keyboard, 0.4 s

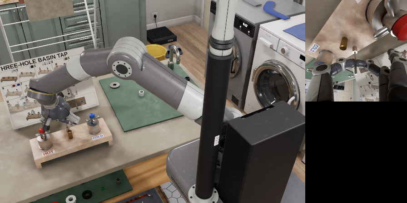R -388 939 1085, 7 91 42, -95 -6 30, 0, tips 0 -14 157, 30 98 175, 0 9 159, -30 95 176. Base. Camera 1054, -1 61 79, 100 2 0

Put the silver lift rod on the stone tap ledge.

> d1 f5 thumb 0 -1 1 middle 0 1 1
